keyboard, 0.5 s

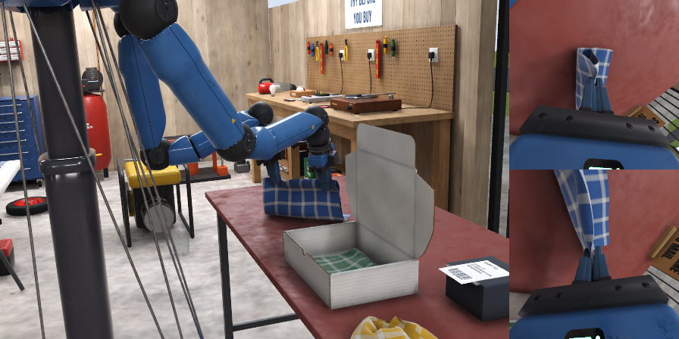R 195 411 1547, 17 94 30, 46 -35 82, 7. L 46 400 1624, 17 94 31, 46 -35 82, 2. Base. Camera 527, -1 22 97, 100 5 0

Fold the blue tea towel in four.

R> a34 f61 s61 i5 l3 x1 L> a38 f67 s67 i5 l3 x2
